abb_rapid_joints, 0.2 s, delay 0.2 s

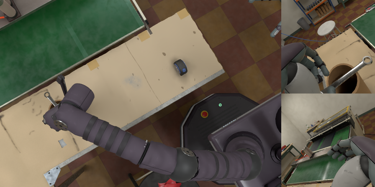R joints -44 -15 -30 117 47 29 0, 484 -64 475, 3 95 -31, 100 -3 0, 114, tips 15 -24 137, 21 109 141, 4 109 141, -13 110 136, -28 111 118. L joints 39 29 8 50 128 -70 -113, 566 681 306, 8 -1 -100, 7 -100 2, 11, tips 16 -22 122, 16 -61 123, 7 -35 80, -9 -32 70, -22 -32 62. Torso joints 524. Camera 396 454 1420, 7 -5 -100, -50 -86 1
T_ROB_R: MoveAbsJ [-44.2,-15.3,-29.8,117.4,46.6,29.2,-0.3], vmax, fine, tool0;
T_ROB_R: g_MoveTo 114.2;
T_ROB_R: Set_thumb [15.1,-24.4,137.4];
T_ROB_R: Set_index [21.1,109.2,140.6];
T_ROB_R: Set_middle [3.9,109.5,140.5];
T_ROB_R: Set_ring [-12.6,110.0,135.9];
T_ROB_R: Set_little [-28.1,111.1,118.2];
T_ROB_L: MoveAbsJ [38.9,29.1,8.5,49.9,128.3,-69.7,-113.1], vmax, fine, tool0;
T_ROB_L: g_MoveTo 10.8;
T_ROB_L: Set_thumb [15.9,-22.4,121.8];
T_ROB_L: Set_index [16.2,-61.4,123.0];
T_ROB_L: Set_middle [7.0,-35.1,79.8];
T_ROB_L: Set_ring [-9.0,-32.1,70.2];
T_ROB_L: Set_little [-22.3,-31.5,62.1];
Set_torso [523.5];

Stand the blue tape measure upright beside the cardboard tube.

T_ROB_R: MoveAbsJ [-44.2,-15.1,-29.9,117.3,46.7,29.2,-0.4], vmax, fine, tool0;
T_ROB_L: MoveAbsJ [39.0,23.4,9.2,56.8,128.1,-69.9,-111.6], vmax, fine, tool0;
T_ROB_L: g_MoveTo 11.3;
T_ROB_L: Set_thumb [16.4,-22.1,121.8];
T_ROB_L: Set_index [16.2,-61.5,123.0];
T_ROB_L: Set_middle [7.0,-35.1,79.9];
T_ROB_L: Set_ring [-9.0,-32.1,69.5];
T_ROB_L: Set_little [-22.3,-32.3,61.8];
